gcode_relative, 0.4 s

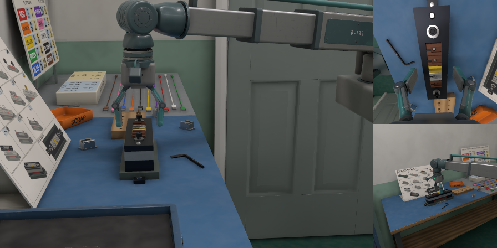R 758 299 940, 0 0 -100, 100 -2 0, 76. Base. Camera 743 1370 1217, -8 -96 -25, -100 8 0

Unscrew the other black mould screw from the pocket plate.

G91 G1 X-0.4 Y-61.2 Z15.5 A0.0 B0.0 C-29.6 S29.0
